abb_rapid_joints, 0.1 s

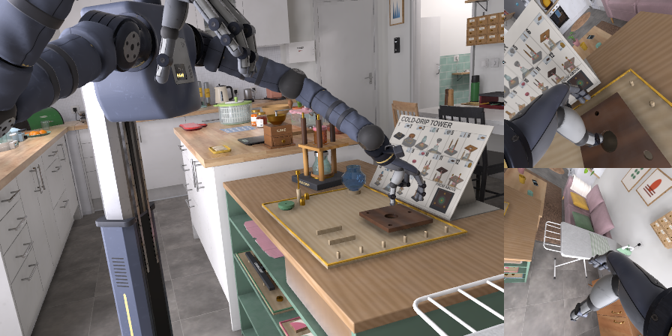R joints -18 69 60 116 81 -98 8, 374 -501 499, 0 0 -100, 100 0 0, 96, tips 15 -12 123, 21 106 124, 4 106 125, -13 107 122, -28 104 102. L joints 64 19 -101 49 39 -52 91, 683 215 79, 0 0 -100, -86 -51 0, 75, tips 15 -1 124, 24 -91 125, 6 -92 125, -10 -40 66, -22 -39 59. Torso joints 875. Base. Camera 564 -992 496, -27 93 -24, 96 25 -9
T_ROB_R: MoveAbsJ [-18.2,69.5,60.2,116.4,81.0,-98.0,8.4], vmax, fine, tool0;
T_ROB_R: g_MoveTo 96.0;
T_ROB_R: Set_thumb [14.9,-12.0,123.1];
T_ROB_R: Set_index [21.1,105.7,124.2];
T_ROB_R: Set_middle [3.9,106.3,125.3];
T_ROB_R: Set_ring [-12.5,106.7,121.6];
T_ROB_R: Set_little [-28.2,104.4,102.2];
T_ROB_L: MoveAbsJ [64.4,18.6,-101.4,49.1,39.1,-51.9,91.4], vmax, fine, tool0;
T_ROB_L: g_MoveTo 75.2;
T_ROB_L: Set_thumb [15.4,-1.4,124.2];
T_ROB_L: Set_index [24.2,-91.4,124.9];
T_ROB_L: Set_middle [6.2,-91.8,125.3];
T_ROB_L: Set_ring [-9.9,-40.3,65.6];
T_ROB_L: Set_little [-21.6,-39.0,59.3];
Set_torso [874.6];
Set_base [0.0,0.0,0.0];

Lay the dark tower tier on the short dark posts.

T_ROB_R: MoveAbsJ [-18.2,69.5,60.2,116.4,81.0,-98.0,8.3], vmax, fine, tool0;
T_ROB_L: MoveAbsJ [64.1,18.3,-101.4,48.4,38.7,-51.5,91.7], vmax, fine, tool0;
T_ROB_L: g_MoveTo 74.9;
T_ROB_L: Set_thumb [15.4,-1.4,124.3];
T_ROB_L: Set_index [24.2,-91.5,124.9];
T_ROB_L: Set_middle [6.2,-91.4,125.2];
T_ROB_L: Set_ring [-9.9,-40.3,65.7];
T_ROB_L: Set_little [-21.4,-39.0,59.3];
